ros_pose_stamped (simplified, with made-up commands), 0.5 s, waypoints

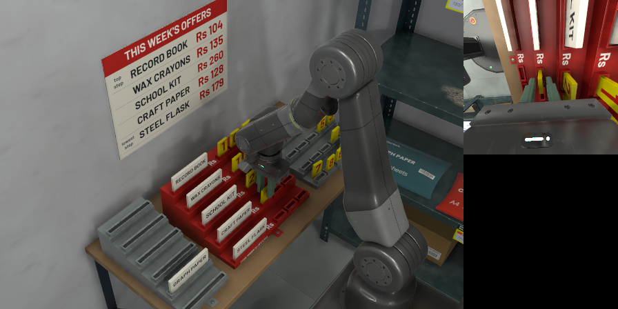R 447 -85 90, 0 0 -100, 100 -1 0, 22. Base. Camera -133 760 1129, 48 -58 -67, -77 -64 0
pose: {position: {x: 0.4472, y: -0.0847, z: 0.0901}, orientation: {x: -0.712, y: -0.702, z: -0.001, w: 0.000}}
gripper: {position: 0.0218}
base: {forward: 0.0000, left: 0.0000, turn_left: 0.000}

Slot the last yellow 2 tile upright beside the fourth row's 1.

pose: {position: {x: 0.4461, y: -0.1268, z: 0.1335}, orientation: {x: -0.712, y: -0.702, z: -0.001, w: 0.000}}
base: {forward: -0.0001, left: 0.0002, turn_left: 0.000}
